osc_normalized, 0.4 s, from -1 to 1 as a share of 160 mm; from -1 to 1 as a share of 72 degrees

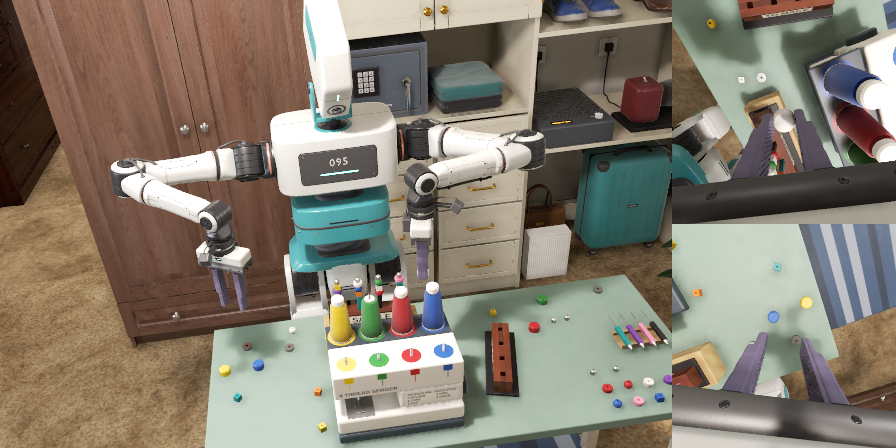R 336 -312 232, 0 0 -100, -50 -86 0, 44. L 370 169 280, -1 0 -100, 96 -26 -1, 28. Base. Camera 1663 -105 1270, -84 5 -54, 11 99 -9

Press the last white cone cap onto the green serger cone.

[0.000, 0.000, 0.000, 0.000, 0.000, 0.000, 0.31, 0.260, -0.389, 0.351, 0.000, 0.000, 0.000, 0.69, 0.000, 0.000, 0.000]
